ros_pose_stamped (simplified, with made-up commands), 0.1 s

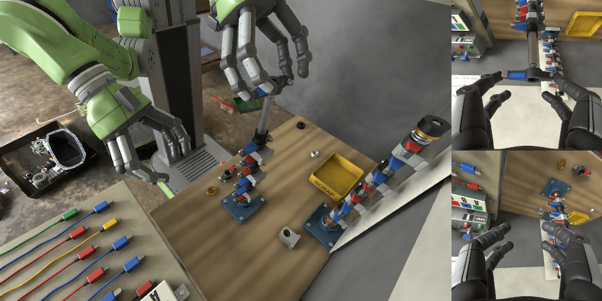R 469 -357 989, 62 24 -75, -37 93 0, 50, tips 19 -33 147, 18 33 147, -18 33 147, -18 -33 147. L 547 -198 1130, 67 -2 -74, 3 100 0, 79, tips 19 50 146, 18 -45 147, -18 -36 146, -18 36 146. Base. Camera 694 -448 1285, -46 48 -75, 68 73 5
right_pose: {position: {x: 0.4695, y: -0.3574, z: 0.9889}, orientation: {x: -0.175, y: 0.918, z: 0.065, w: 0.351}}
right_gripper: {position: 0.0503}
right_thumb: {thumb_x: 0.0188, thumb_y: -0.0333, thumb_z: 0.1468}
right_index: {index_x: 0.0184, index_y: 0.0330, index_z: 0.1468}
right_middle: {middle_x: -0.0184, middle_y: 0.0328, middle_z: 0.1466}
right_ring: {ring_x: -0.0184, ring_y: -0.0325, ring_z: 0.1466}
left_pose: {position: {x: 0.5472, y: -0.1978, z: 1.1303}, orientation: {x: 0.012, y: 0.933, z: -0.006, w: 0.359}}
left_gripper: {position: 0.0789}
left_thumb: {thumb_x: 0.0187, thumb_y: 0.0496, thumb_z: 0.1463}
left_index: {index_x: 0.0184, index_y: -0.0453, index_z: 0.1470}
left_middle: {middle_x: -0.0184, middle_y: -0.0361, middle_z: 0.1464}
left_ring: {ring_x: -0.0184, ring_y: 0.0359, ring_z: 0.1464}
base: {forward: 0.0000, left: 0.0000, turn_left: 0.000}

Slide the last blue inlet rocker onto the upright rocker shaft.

right_pose: {position: {x: 0.4696, y: -0.3574, z: 0.9889}, orientation: {x: -0.175, y: 0.918, z: 0.064, w: 0.351}}
right_gripper: {position: 0.0504}
right_thumb: {thumb_x: 0.0188, thumb_y: -0.0334, thumb_z: 0.1468}
right_index: {index_x: 0.0184, index_y: 0.0331, index_z: 0.1468}
right_middle: {middle_x: -0.0184, middle_y: 0.0325, middle_z: 0.1469}
right_ring: {ring_x: -0.0184, ring_y: -0.0328, ring_z: 0.1467}
left_pose: {position: {x: 0.5473, y: -0.1974, z: 1.1182}, orientation: {x: 0.010, y: 0.933, z: -0.005, w: 0.359}}
left_gripper: {position: 0.0635}
left_thumb: {thumb_x: 0.0187, thumb_y: 0.0437, thumb_z: 0.1463}
left_index: {index_x: 0.0194, index_y: -0.0359, index_z: 0.1468}
left_middle: {middle_x: -0.0184, middle_y: -0.0358, middle_z: 0.1465}
left_ring: {ring_x: -0.0184, ring_y: 0.0356, ring_z: 0.1464}
base: {forward: 0.0001, left: 0.0001, turn_left: 0.000}
